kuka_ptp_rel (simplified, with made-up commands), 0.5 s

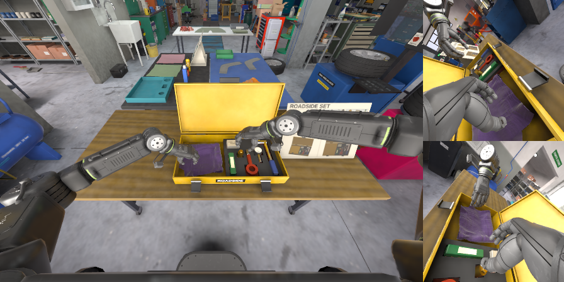R joints 101 53 -118 107 105 -29 -19, 509 -137 972, 4 8 -100, 47 88 9, 36, tips 13 15 104, 18 64 106, 4 64 105, -10 64 102, -23 66 91. L joints 52 45 -66 104 79 -56 -37, 486 101 893, 13 2 -99, -13 99 0, 36, tips 13 -15 104, 18 -64 105, 3 -64 105, -11 -64 103, -23 -66 92. Torso joints 753. Base. Head 0 48. Camera 133 0 1422, 67 0 -74, 0 -100 0

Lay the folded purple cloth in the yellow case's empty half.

L: PTP_REL {A1 -3.82, A2 -2.31, A3 -1.53, A4 -5.23, A5 0.94, A6 2.78, A7 -8.87}
